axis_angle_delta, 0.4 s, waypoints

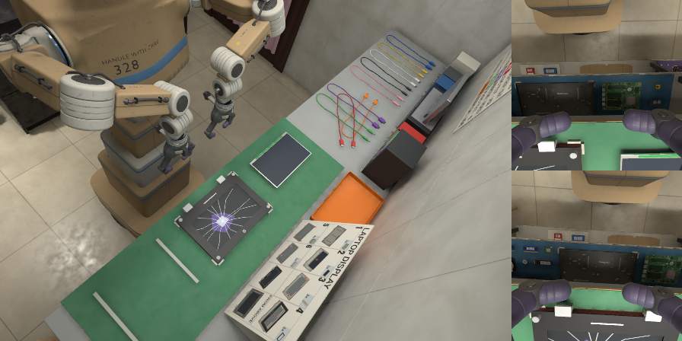R 346 -99 117, 0 0 -100, 0 100 0, 41, tips 0 -29 130, 0 29 130. L 345 100 116, 0 0 -100, 0 100 0, 42, tips 0 30 130, 0 -29 131. Base. Camera 726 -437 1012, -17 49 -85, 75 63 21

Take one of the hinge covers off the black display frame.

right position: 0.1 0.0 0.0; rotation: 0.81 0.55 -0.22 0.1; gripper: 4.2; thumb: 0.0 0.1 0.0; index: 0.0 0.1 0.0
left position: 0.1 0.0 0.0; gripper: 4.2; thumb: 0.0 0.0 0.1; index: 0.0 0.0 0.0
base: 7.0 -3.4 -0.9
